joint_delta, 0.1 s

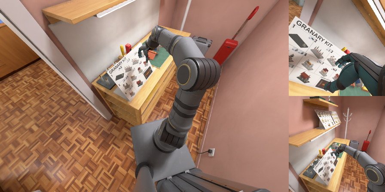R joints 38 18 37 89 10 45 -36, 557 -2 292, 0 1 -100, 91 42 0, 59, tips 13 3 105, 18 75 106, 3 75 105. Torso joints 577. Base. Head -15 58. Camera 5 139 715, 51 -14 -85, -26 -97 0

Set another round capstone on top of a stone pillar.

R499501500500499500501501t500500500i500500500m500500500 B500470533
